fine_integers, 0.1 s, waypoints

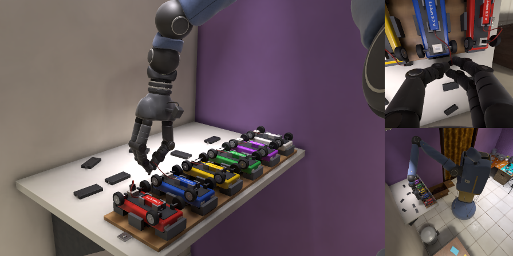R 431 -668 885, 11 18 -98, 75 63 20, 0, tips 0 -9 175, 15 14 179, -15 2 175. Base. Camera 356 109 1231, -4 -95 -31, -100 3 3
43116,-66761,88549,13060,28080,3328,0,0,-921,17532,1517,1444,17891,-1517,217,17455,0,0,0

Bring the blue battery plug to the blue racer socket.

42288,-66968,89945,15596,26997,2332,0,0,732,16690,1517,-401,17073,-1517,-381,17122,1,3,-6
